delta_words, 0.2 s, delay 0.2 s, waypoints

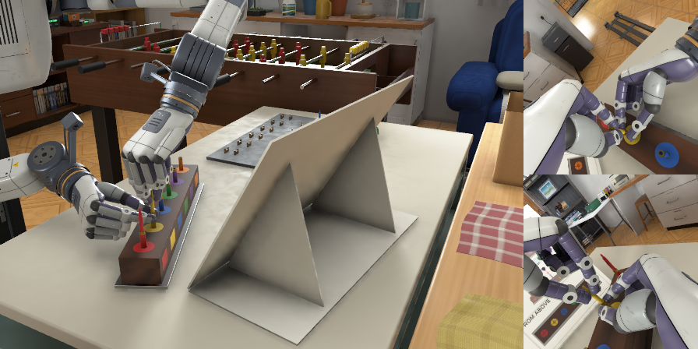R -183 375 706, 96 27 -4, -4 0 -100, 0, tips 16 37 125, 17 54 125, 7 45 63, -11 43 56, -22 42 51. L -175 339 706, 0 100 0, 62 0 78, 0, tips 16 -39 124, 16 -54 126, 7 -45 63, -10 -43 56, -22 -42 51. Base. Camera 448, 0 40 92, 100 0 0

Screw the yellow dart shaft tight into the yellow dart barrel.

R right 0t501512496i502488495m500500500r501500500l501499502 L left 1 down 1 cw 25 open 1t500489497i502510496m500500501r500500500l500500500 B500500500
